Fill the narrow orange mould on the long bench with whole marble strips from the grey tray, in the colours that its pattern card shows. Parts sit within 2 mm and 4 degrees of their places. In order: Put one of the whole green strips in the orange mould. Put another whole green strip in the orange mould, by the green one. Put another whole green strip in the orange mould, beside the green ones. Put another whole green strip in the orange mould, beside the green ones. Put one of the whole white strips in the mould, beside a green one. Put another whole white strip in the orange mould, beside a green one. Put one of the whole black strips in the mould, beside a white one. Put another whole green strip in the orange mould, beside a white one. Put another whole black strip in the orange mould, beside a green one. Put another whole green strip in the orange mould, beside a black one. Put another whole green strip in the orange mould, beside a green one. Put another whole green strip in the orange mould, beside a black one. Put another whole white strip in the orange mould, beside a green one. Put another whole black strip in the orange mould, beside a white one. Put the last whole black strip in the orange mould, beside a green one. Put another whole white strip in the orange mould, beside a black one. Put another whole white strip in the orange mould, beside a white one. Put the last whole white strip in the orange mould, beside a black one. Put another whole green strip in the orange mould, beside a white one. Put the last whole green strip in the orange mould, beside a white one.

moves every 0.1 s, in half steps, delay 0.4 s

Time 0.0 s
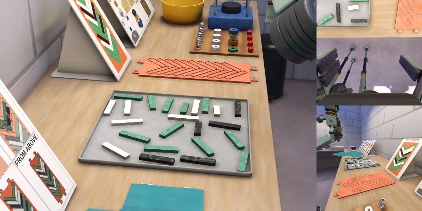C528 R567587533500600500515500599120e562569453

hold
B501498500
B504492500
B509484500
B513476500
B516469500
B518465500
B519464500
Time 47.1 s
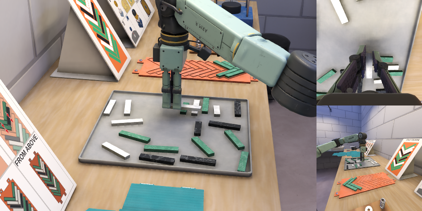C528 R509635517500600499520501598014e563592448

R539494616499530503500e458478580
R539498616497530503500
R539500611497528503500
R539504616499528504500
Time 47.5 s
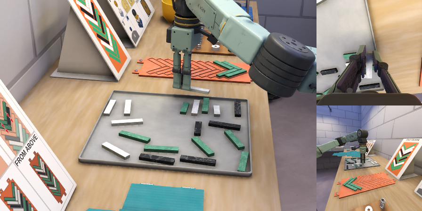C528 R516632540497600496539505592014e554588461

R538506614499528504500
R541508615499530504500
R540510613499530504500
R529510587499522504500
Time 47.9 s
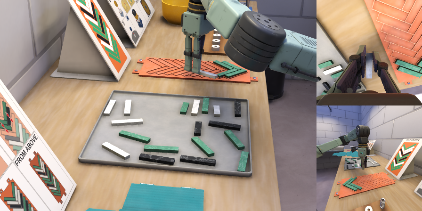C528 R525631565494600494559508580014e545584481

R520510563501516502500
R512512534
R503512509
hold
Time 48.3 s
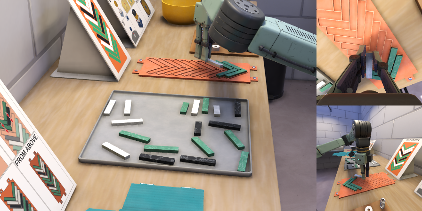C528 R534633590490599494575511565014e540583504

hold
hold
R499512498
R497522499500502500500
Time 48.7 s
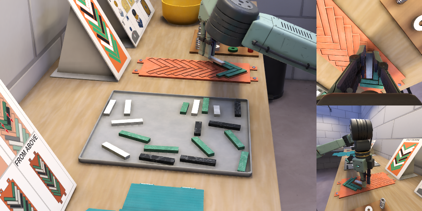C528 R537636599488599495579512560014e539584512

R499518498498502501500
R503508497497500499500
R506504498498500494500
R503504501501500491500
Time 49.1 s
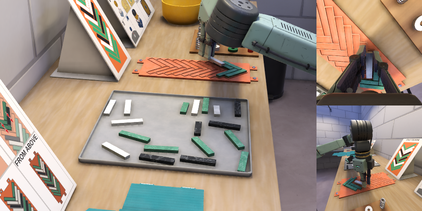C528 R537637599488599495579512560014e539584512

R501504502508500487500
R496506499511500483500
R495504498509500488500
hold
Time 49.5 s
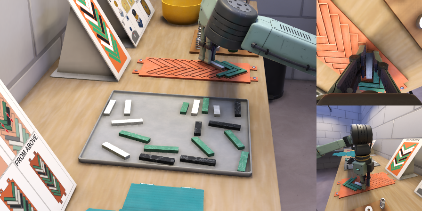C528 R537639598490599494580512559014e539586512

hold
R498502501498500501510
R498502501500500500507
hold
